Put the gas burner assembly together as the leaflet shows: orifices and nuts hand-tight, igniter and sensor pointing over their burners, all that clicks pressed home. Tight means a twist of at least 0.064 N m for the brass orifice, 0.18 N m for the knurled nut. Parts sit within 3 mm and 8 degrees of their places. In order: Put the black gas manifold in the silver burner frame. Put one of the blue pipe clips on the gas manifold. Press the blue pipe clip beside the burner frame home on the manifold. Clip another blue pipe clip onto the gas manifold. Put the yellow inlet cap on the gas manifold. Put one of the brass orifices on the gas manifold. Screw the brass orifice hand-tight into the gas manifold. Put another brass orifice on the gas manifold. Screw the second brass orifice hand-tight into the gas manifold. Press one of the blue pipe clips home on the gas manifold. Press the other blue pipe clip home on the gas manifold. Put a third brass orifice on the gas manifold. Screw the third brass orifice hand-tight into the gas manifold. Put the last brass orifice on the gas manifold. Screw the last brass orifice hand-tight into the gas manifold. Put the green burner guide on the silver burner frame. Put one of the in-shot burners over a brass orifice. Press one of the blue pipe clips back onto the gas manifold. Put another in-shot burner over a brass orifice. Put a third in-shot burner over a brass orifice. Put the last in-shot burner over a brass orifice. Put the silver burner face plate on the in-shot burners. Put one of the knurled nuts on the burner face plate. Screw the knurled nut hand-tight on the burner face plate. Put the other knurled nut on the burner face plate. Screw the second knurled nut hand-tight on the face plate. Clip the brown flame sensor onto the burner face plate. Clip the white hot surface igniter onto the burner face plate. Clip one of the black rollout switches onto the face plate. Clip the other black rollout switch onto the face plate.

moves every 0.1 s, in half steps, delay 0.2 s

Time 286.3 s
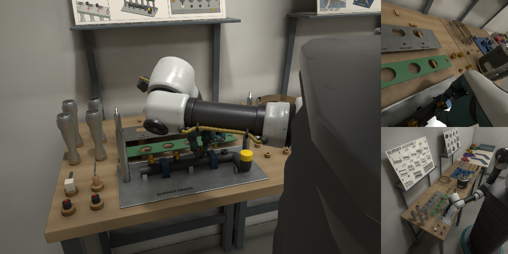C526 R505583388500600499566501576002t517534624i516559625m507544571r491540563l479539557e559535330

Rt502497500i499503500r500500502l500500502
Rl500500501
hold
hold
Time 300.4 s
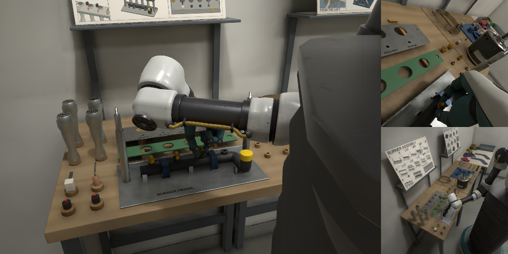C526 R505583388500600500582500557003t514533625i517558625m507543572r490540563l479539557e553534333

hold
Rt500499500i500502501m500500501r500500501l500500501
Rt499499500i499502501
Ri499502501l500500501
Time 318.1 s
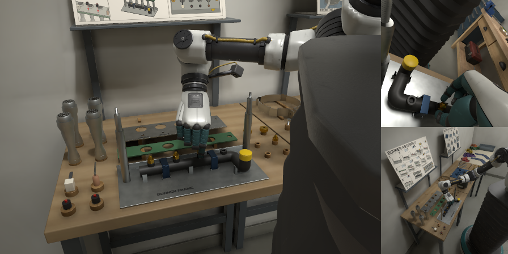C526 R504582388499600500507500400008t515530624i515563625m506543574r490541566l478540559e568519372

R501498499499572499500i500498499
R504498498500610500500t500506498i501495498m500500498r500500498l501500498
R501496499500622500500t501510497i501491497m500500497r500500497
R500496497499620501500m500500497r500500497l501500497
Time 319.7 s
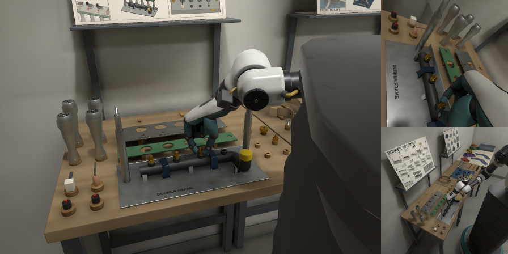C526 R504582389500600499410500544002t515534624i516559625m507544564r490541557l478541552e601521352

R497496500501626499500
R499496499501624499500
R499496499501626499500
R499496499501624499500
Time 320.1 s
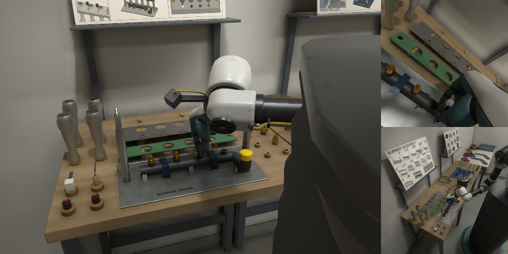C526 R505583389500600499468501595002t516534624i516559625m507545563r490542556l478542551e586532332

R499496499501624499500
R499496499501608499500t501506498i501495498
R499494499500564497500t500501500i500499500
Rt501498500i500502500
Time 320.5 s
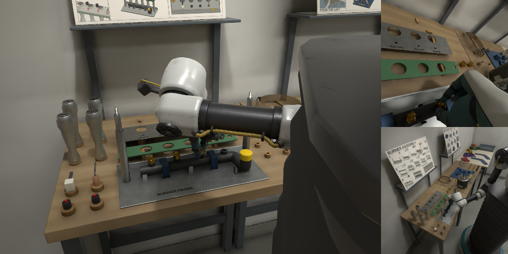C526 R505583389499600500556501583002t516534624i516558625m507545563r490542556l478542551e564536328

Rt501498500
hold
hold
hold
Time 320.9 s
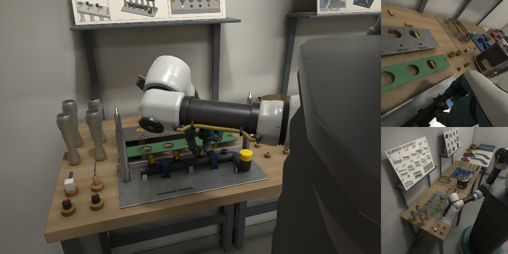C526 R505582389500600500570500571006t516532624i516561625m507545563r490542556l478542551e557535331

R499498499500454500500
R501498499500408500500
R503498497500380500500m500500501
R503496497501378501500
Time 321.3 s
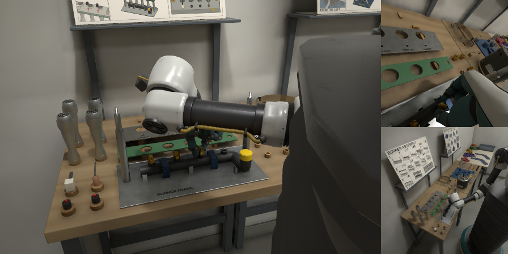C526 R504582389500600499556500583006t516532624i516561625m507545563r490542556l478542551e559535330

R500496497501376501500
R499498499501376501500
R497496497501374501500
R497496497500376503500t499500500i499501500m500499503r500500503l500499503
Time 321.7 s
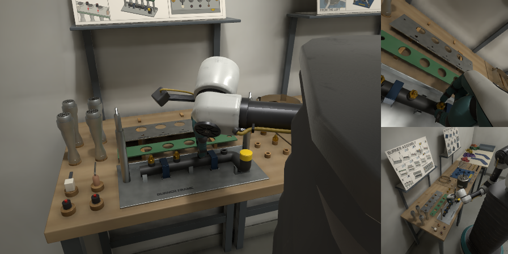C526 R505582389501600500489500599007t516531624i516561625m507545563r490542556l478542551e580534329

R497496494499380501500t499499500i499502500m500498504r500499503
R497496497499388501500m500500503
R497496497499396501500m500500502r500497504l501498503
R497496497499404501500m500500502l501498503
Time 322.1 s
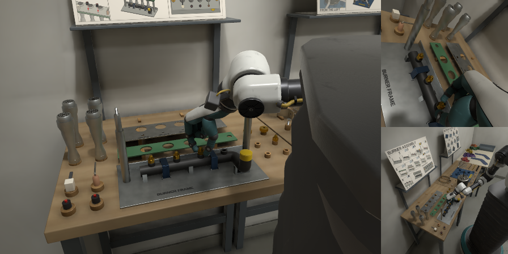C526 R505582389501600500415500553007t516531624i515563625m507543567r490541558l478541553e598525346

R498496496499410501500r500500506l501500502
R497496497499412501500m499500502l500500502
R497496497499412499500m499500502
R497496497499410499500m500500502l501499502
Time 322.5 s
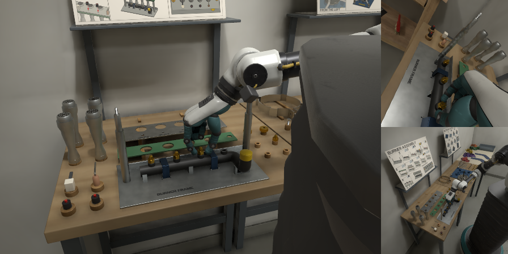C526 R505582388500600501400500499008t515530624i515563625m507543568r490539563l478539556e602512366

R498496496497404500500m500500502l501500502
R498496496497400500500m500500502
R498494496497392500500m500500502l500500501
R498494496497384500500m500500502
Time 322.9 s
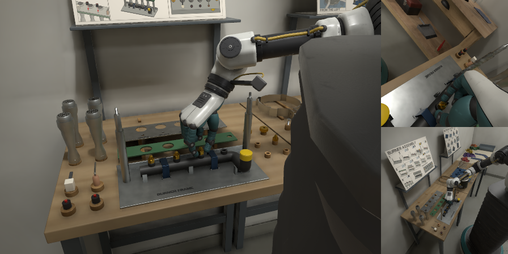C526 R505583389500600501423501436007t515530624i515563625m506543571r490540566l479539559e593508377

R498496496499378499500m500500502
R498496496499376499500t500501501m500501502
R498496496499408499500t499503501i500497501
Rt499504500
